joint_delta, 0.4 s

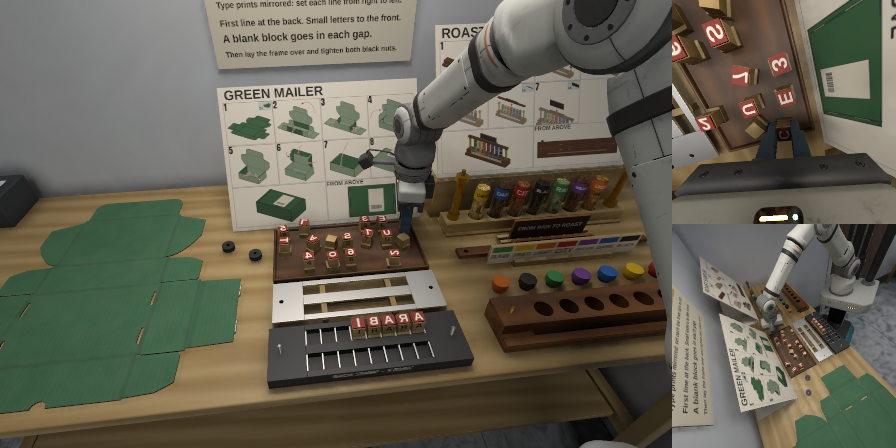R joints 23 38 94 0 47 113, 592 -224 34, 0 0 -100, 70 -71 0, 18. Torso joints 419. Base. Camera 226 261 521, 60 -49 -63, -64 -77 -1

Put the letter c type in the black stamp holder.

R500476493500531500482 B500500500
